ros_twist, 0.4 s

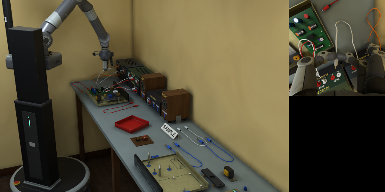R 572 -219 976, 19 7 -98, 93 31 21, 0, tips 0 -13 158, 30 95 176, 0 8 160, -30 94 176. Base. Camera -2004 -1589 1860, 87 35 -36, 37 -93 0

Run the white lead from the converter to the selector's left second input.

twist: {linear: {x: 0.077, y: -0.196, z: -0.100}, angular: {x: 0.09, y: -0.18, z: 0.93}}
gripper: {position: 0.000}
thumb: {thumb_x: 0.000, thumb_y: 0.000, thumb_z: 0.000}
index: {index_x: 0.000, index_y: 0.000, index_z: 0.000}
middle: {middle_x: 0.000, middle_y: 0.000, middle_z: 0.000}
ring: {ring_x: 0.000, ring_y: 0.000, ring_z: 0.000}
cmd_vel: {linear: {x: 0.000, y: 0.000}, angular: {z: 0.000}}
